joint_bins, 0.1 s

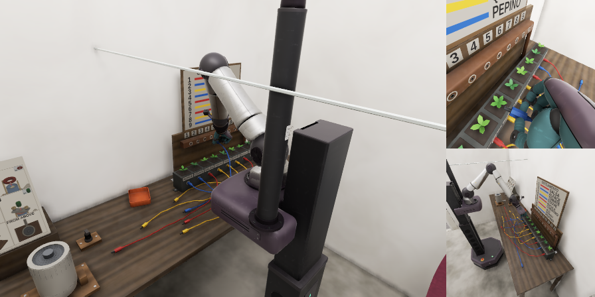R joints 5 54 -28 94 35 2 39, 600 -285 235, 37 13 -92, 17 -98 -7, 2, tips 18 35 105, 19 58 107, 7 45 63, -10 43 56, -22 42 51. Torso joints 830. Base. Camera -363 619 834, 64 -64 -43, -69 -72 3

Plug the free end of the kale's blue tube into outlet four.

127 142 114 108 132 143 142 0 129 130 126 128 126 126 128 128 128 128 128 128 128 128 128 128 128 128 128
